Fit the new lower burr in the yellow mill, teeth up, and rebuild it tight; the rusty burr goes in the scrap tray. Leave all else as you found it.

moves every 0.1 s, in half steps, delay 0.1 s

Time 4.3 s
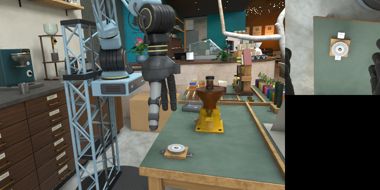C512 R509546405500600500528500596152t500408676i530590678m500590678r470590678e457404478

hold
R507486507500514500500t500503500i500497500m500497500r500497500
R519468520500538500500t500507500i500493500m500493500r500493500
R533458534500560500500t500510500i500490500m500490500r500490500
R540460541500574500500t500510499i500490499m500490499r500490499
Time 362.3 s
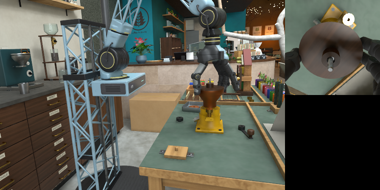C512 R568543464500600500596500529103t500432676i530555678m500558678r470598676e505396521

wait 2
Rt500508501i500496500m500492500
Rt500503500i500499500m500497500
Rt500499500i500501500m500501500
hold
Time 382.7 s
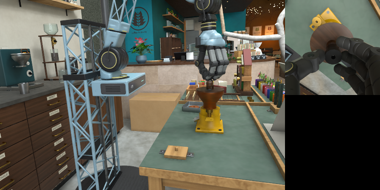C512 R566527466502600496539496408027t500475676i530515676m500526679r470514676e495390531

R502502500500586500500m500489497r500501500
R500502500500586500500e525506517
R500504500500588500500t500507498
R500504500500588500500m500487496
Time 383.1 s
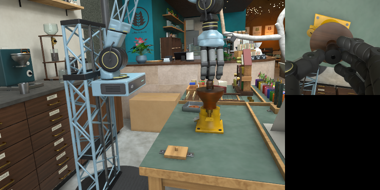C512 R567527466499600496478496402028t500475676i530516676m500526679r470515676e499391534

R500502500500588500500
R500502500500588500500t500508497i500499500
R500502500500588500500t500509497r500499500
R500502500500588500500m500487496
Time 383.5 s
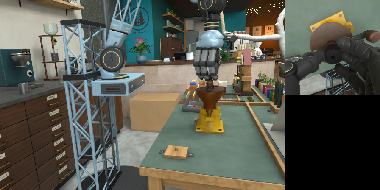C512 R567527466497600497419496441027t500475676i530516676m500525679r470516676e505393538

R500502500500590500500t500510497
R500502500500590500500
R500502500502574500500t500509497
R500502500502540500500
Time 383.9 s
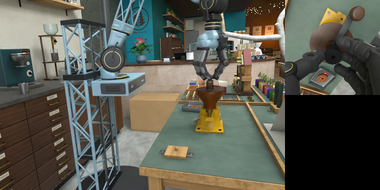C512 R567527465496600500400496502027t500475676i530515676m500525679r470515676e509395541

hold
hold
Rt500507498m500489497
R500500500500498500500t500503499m500495499
R500500500500496500500t500499500m500500501
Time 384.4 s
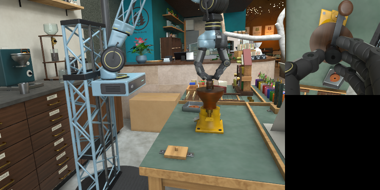C512 R567527465496600501401496513028t500475676i530515676m500526679r470515676e510395541

R500500502500492500500i500501500m500501500r500501500
R500500502500478500500t500499500i500502500r500502500
R500500502500460500500t500499500m500501499
R500500500500438500500t500498500i500503500m500502499r500503500
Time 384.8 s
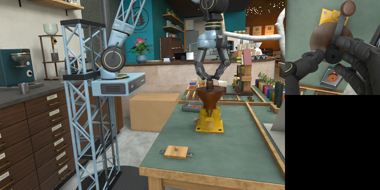C512 R567527466496600500400496501031t500473676i530516676m500528679r470516676e509394540

R498500500500424500500t500494500i500508501m500505500r500508501
R498500500498416500500t500490500i500514501m500509499r500514501
R498500502500416500500t500492500i500514501m500506499r500514501
R500500502500416500500t500496500m500502500
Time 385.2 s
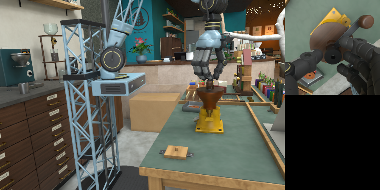C512 R567527466496600498415495447044t500466676i530526677m500534678r470526677e504393537

R500500500500416500500i500505501m500499500
R498498502500414500500r500502500
R498500502500416500500m500499500
R498500500500416500500
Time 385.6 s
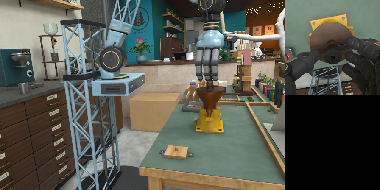C512 R567527466498600496463495407047t500464676i530533678m500534678r470533678e500391535

R498500500500416500500r500501500
R498500500500416500500
R498500500500416500500
R500500498502416500500
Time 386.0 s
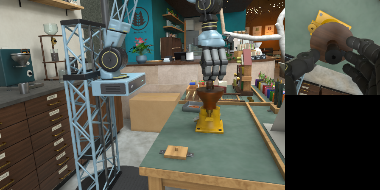C512 R567527466501600495524495403046t500464676i530533678m500534678r470533678e496390532

R498498498502418500500
R498500498500420500500
R498500500500420500500
R500500500500420500500
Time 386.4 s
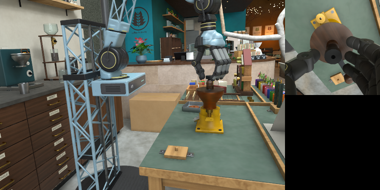C512 R566527466503600497570496429046t500464676i530533678m500534678r470534678e494390530

R500500498500420500500
R500500498500420500500
R500500498500420500500
R500500498500418500500
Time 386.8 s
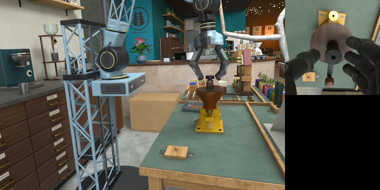C512 R566527466504600499599496488046t500464676i530533678m500534678r470534678e492390527

R500500498500416500500
R500500498500416500500
R502500498500416500500
R502500500500416500500
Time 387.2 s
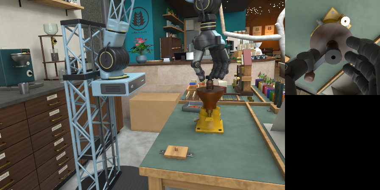C512 R566527465504600502588496548046t500464676i530533678m500534678r470534678e491390523

R500500500500414500500
R500500500500414500500
R502500498500416500500
R502500498500416500500
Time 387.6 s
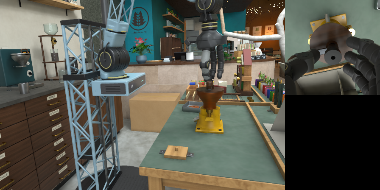C512 R566527465502600504549496587046t500464676i530533678m500534678r470534678e491391521

R502500500500416500500
R500500500500416500500
R502500502500416500500
R502500500500438500500e504502499
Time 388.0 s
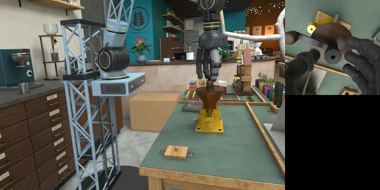C512 R567527465499600504481495598046t500464676i530533678m500534678r470534678e491391518

R500500500500472500500
hold
hold
R500500500500500500500t500501500i500499500
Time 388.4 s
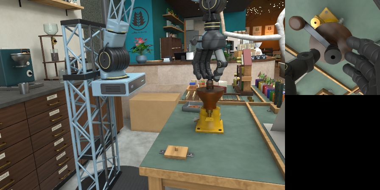C512 R567527465498600504462495592046t500464676i530533678m500534678r470534678e491392518

Rt500504500i500496500m500496500r500497500
R500500500500502500500t500508500i500492500m500492500r500493500
Rt500510500i500490500m500490500r500490500
R500500500500502500500t500506500i500495500m500495500r500490500
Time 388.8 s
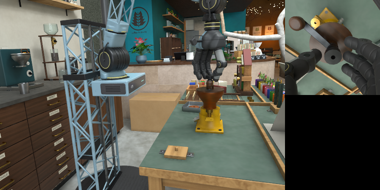C512 R567527465498600504462495593034t500470676i530527678m500527678r470528678e491392518

R500500500500504500500t500506500i500494500m500499500r500496500
R500500500500506500500t500501500i500499500m500499500r500501501
R500500500500510500500t500507498i500496499m500495499r500499500
R498500500500520500500t500514495i500494498m500490497r500495498
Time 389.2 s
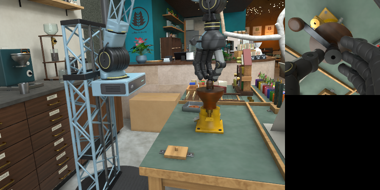C512 R567527465499600504465495594030t500473676i530523678m500527679r470524678e491392518

R498500500500546500500t500519493i500491497m500488497r500491497
R498500500500572500500t500518493m500488496
R498498502500584500500t500518493i500494498m500486496r500494498
R496498503500588500500m500485495
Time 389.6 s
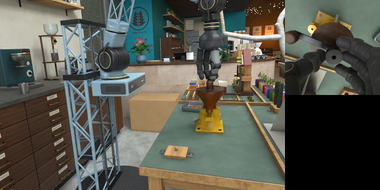C512 R567527465500600505504495600027t500476675i530514675m500527679r470516676e492391519

R499498504500588500500t500517494i500498500m500485496r500498500
R499498504500588500500t500515494
R499498504500588500500t500514495i500501501m500486496r500501501
R501498504500586500500t500513496i500502501r500502501
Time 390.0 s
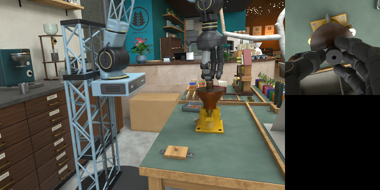C512 R566527465503600503569495572027t500477675i530512675m500527679r470514675e492391523

R501498504500586500500t500511497m500488497
R501498504500584500500t500510497i500503501m500489498r500503501
R501500504500584500500t500509497m500490498
R503500504500584500500t500507498i500503501m500491498r500503501
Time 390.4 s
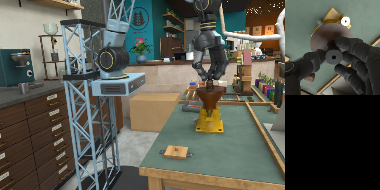C512 R566527465504600501596495527028t500476676i530514676m500527679r470516676e492390525

R503500504500584500500t500506498i500503501r500503501
R502500502500582500500t500506498
R502500502500582500500t500506498
R502500502500584500500
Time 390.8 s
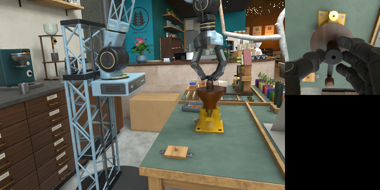C512 R566527466504600499591496459028t500475676i530517677m500527679r470519677e493390528

R502500502500584500500t500507498
R502500502500582500500t500508497i500500499m500490497r500500499
R502500500500582500500
R502500500500582500500t500509497i500499500m500489497r500499500
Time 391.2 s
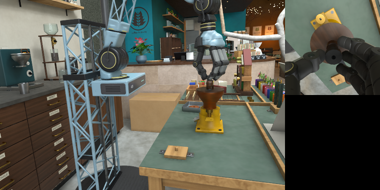C512 R566527466503600496551496414028t500475676i530517676m500527679r470519677e495390531

R502500500500584500500t500512496i500497500m500488497r500497500
R502500500500586500500t500515495i500496499m500486496r500496499
R502500500500586500500m500487496
R502500498500586500500t500512496i500499500m500488497r500499500
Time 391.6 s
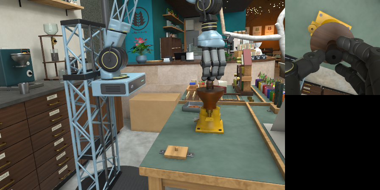C512 R567527466500600496491496401027t500476676i530514676m500527679r470516676e498391533

R502500498500586500500t500510497i500501501m500489497r500501501
R502500498500588500500t500508497i500502501m500490497r500502501
R500498498500588500500t500507498i500502501r500502501
R500500498500586500500t500506499i500503501m500491498r500502501
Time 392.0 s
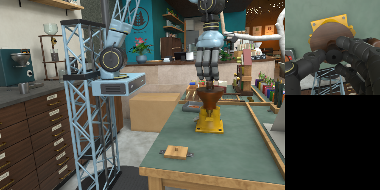C512 R567527466497600497433496426028t500476676i530515677m500527679r470517677e502392536

R500500498500586500500t500505499r500502501e529510518
R500500498500586500500m500492498r500502500
R500500498500586500500t500505498i500502500m500493498r500502500
R500500498500586500500t500504499r500502500
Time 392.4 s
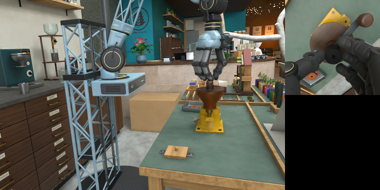C512 R567527466496600499402496480028t500475677i530518677m500526679r470519677e508394540

R500500498500570500500t500503499
R500500500500538500500t500506498m500492498
Rt500508497i500498499m500491497r500499499
Rt500509497m500490497r500498499
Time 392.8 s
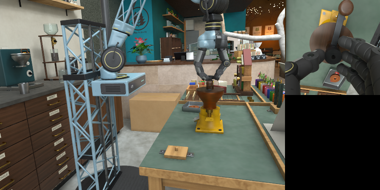C512 R567527465496600500401496514028t500475676i530519677m500526679r470520678e510395542

Rt500510497r500498499
Rt500505498m500494498r500499500
R498500500500498500500t500501500i500501501m500499500r500501501
R498500500500496500500t500499500i500502501m500501500r500502501
R498500500500496500500t500499500r500502500
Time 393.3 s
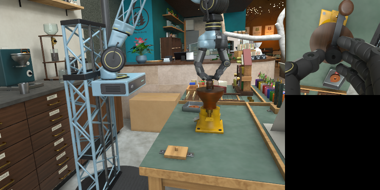C512 R567527465496600500401496512029t500474676i530518677m500527679r470519677e510395542

R500500500500488500500t500499500i500502500m500501500r500502500
R500500500500470500500t500499500i500503500m500501500r500503500
R500500500500452500500t500495500i500505500m500504500r500505500
R500500500500432500500t500491499i500511500m500507499r500509500
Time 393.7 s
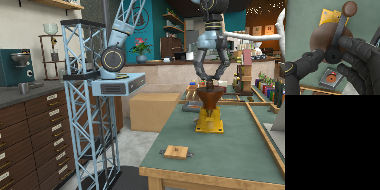C512 R567527466496600500400496496032t500473677i530520677m500528679r470522677e509394540

R498500502500420500500t500491499i500512500m500507499r500510500
R498498502500416500500t500494500m500503500r500508501
R498498502500416500500t500498500i500505501
R500500500500416500500m500499500
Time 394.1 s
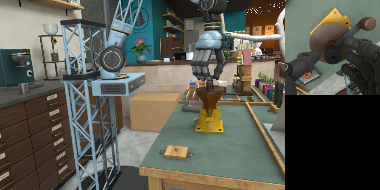C512 R567527466497600497419496442047t500464676i530532677m500535679r470532678e504393537

R498500500500416500500r500501500
R498500500500416500500
R498500500500416500500
R498500500500416500500
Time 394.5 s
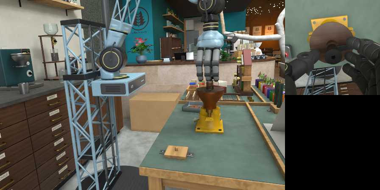C512 R567527466499600496468496405046t500464676i530533678m500534678r470533678e500391534

R498500500500416500500
R498500500500416500500
R498500498500416500500
R498498498500418500500
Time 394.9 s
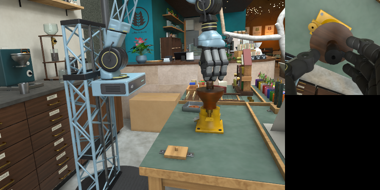C512 R567528466501600496522495403046t500464676i530533678m500534678r470533678e497391532

R500498498500418500500
R500500500500418500500
R500500500500420500500
R498500498500420500500
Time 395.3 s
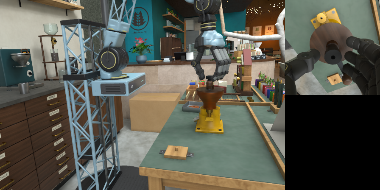C512 R566527466504600497579495439046t500464676i530533678m500534678r470533678e493390529

R500500498500420500500
R500500498500420500500
R500500498500420500500
R500500498500418502500
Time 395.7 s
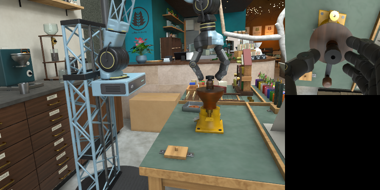C512 R566527466505600499599495487046t500464676i530533678m500534678r470533678e492390527

R500500498500416502500
R500500500500416500500
R500500500500416500500
R500500498500414500500
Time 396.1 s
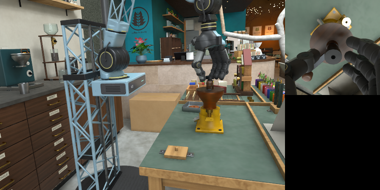C512 R566527465504600502589496546046t500464676i530533678m500534678r470533678e492390524

R502500498500414500500
R502500500500416500500
R502500500500416500500
R502500500500416500500
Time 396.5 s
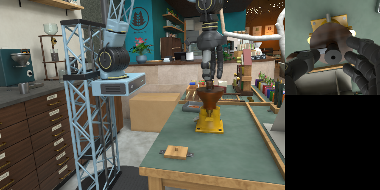C512 R567527465502600504537496593046t500464676i530533678m500534678r470533678e491391520

R500500500500416500500
R500500500500416500500
R502500500500422500500
R502500500500450500500
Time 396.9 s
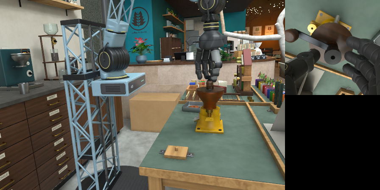C512 R567527465499600504476496597046t500464676i530533678m500534678r470533678e491391517

hold
R500500500500498500500
hold
Rt500502500i500498500m500498500r500498500
Rt500506500i500494500m500494500r500495500
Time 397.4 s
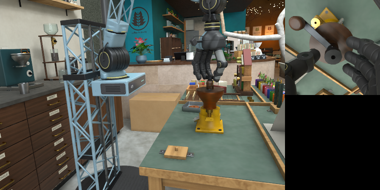C512 R567527465499600504462496592046t500464676i530533678m500534678r470533678e491392517

Rt500509500i500491500m500491500r500492500
R500500500500502500500t500511500i500494500m500489500r500490500
R500500500500504500500t500505500i500494500m500494500r500495500
Rt500505500i500495500m500500499r500495500
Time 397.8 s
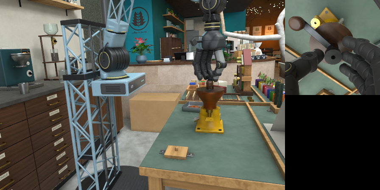C512 R567527465499600504462496593030t500473676i530526678m500526679r470525678e491392517

R500500500500504500500t500506498i500496499m500495498r500498499
R500500500500510500500t500513495i500494498m500491497r500495498
R498500500500520500500t500518492i500492496m500487496r500493497
R498498500500546500500t500517493i500494497m500487496
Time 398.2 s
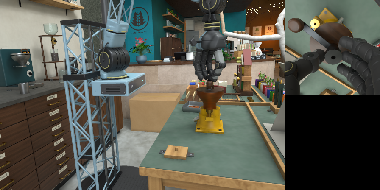C512 R567527465499600504468496595028t500475675i530520677m500527678r470520677e491392517

R498498502500572500500t500517494i500495499m500485496r500495499
R498498502500586500500
R499498504500588500500
R499498504500588500500t500517494m500483496r500498500
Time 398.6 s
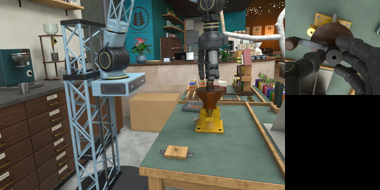C512 R567528465501600504519496598027t500477675i530514675m500527679r470515675e491391519

R499498504500588500500t500516494r500499500
R499498504500588500500t500515495m500484496
R501498504500588500500t500513495i500501500m500486496r500501500
R501498504500586500500t500511497i500502501m500487497r500502501e505498522
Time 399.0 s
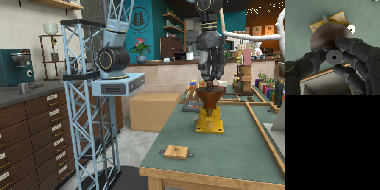C512 R566528465504600503579495561027t500477675i530513675m500527679r470514675e491391522

R501498504500584500500t500509497i500503501m500488497r500503501
R503498504500584500500i500503501r500503501
R503500504500584500500t500508497i500503501m500490497r500503501
R503500504500582500500m500489497
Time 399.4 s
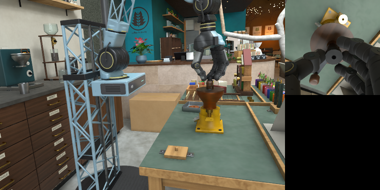C512 R566528465505600501599495511028t500476676i530516676m500527679r470516676e492390525

R502500502500582500500t500509497i500501500
R502500502500584500500t500510497m500488497
R502500502500584500500t500511497i500499500r500499500
R502500502500584500500t500511496
